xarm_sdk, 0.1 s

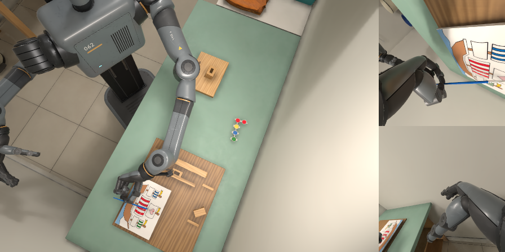R 283 -505 911, 82 29 -49, 33 -94 -1, 96, tips 17 -13 122, 29 106 124, 6 107 125, -18 107 121. L 590 -312 856, 52 -85 -6, 78 44 46, 0, tips 17 -38 107, 24 -50 109, 6 -44 69, -13 -41 61. Camera 675 -83 1654, -19 17 -97, 63 78 1
right.set_servo_cartesian([282.7, -505.3, 910.6, -179.3, -60.5, 18.9])
right.set_gripper_position(850)
right.move_thumb(16.8, -12.7, 121.9)
right.move_index(29.1, 105.9, 123.5)
right.move_middle(5.6, 107.0, 124.6)
right.move_ring(-18.0, 106.8, 121.1)
left.set_servo_cartesian([589.5, -312.5, 855.6, 97.6, 62.6, 37.9])
left.set_gripper_position(0)
left.move_thumb(17.0, -37.8, 107.1)
left.move_index(24.2, -50.1, 108.9)
left.move_middle(5.6, -43.8, 69.1)
left.move_ring(-13.3, -41.0, 61.5)

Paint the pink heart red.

right.set_servo_cartesian([283.1, -504.9, 910.7, -179.3, -60.5, 18.9])
left.set_servo_cartesian([582.9, -316.3, 854.4, 97.5, 62.6, 37.9])
left.set_gripper_position(3)
left.move_thumb(18.2, -40.8, 106.1)
left.move_index(24.1, -46.1, 105.9)
left.move_middle(5.6, -44.0, 69.3)
left.move_ring(-13.4, -40.8, 61.7)
